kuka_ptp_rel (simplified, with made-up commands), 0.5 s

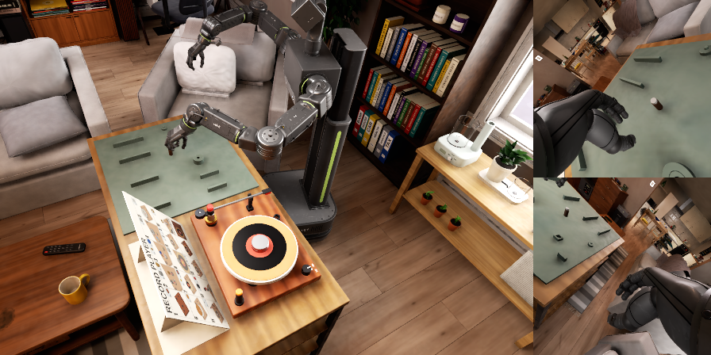R joints 116 70 -111 111 85 -56 24, 523 -284 181, 0 0 -100, 94 34 0, 31, tips 13 18 105, 20 61 105, 6 61 106, -8 34 56, -18 32 50. L joints 77 44 -74 88 55 -69 44, 637 210 106, 0 0 -100, -100 4 1, 28, tips 13 -20 104, 20 -60 105, 5 -60 105, -8 -34 55, -18 -33 50. Torso joints 644. Base. Camera 556 1308 1067, -18 -66 -73, -98 20 6

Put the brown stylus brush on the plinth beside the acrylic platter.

R: PTP_REL {A1 0.05, A2 0.03, A3 0.01, A4 0.11, A5 -0.05, A6 -0.05, A7 0.08}
R: GRIP(30.7)
L: PTP_REL {A1 -1.32, A2 -9.25, A3 -0.02, A4 -11.89, A5 1.81, A6 5.49, A7 -9.75}
L: GRIP(27.9)
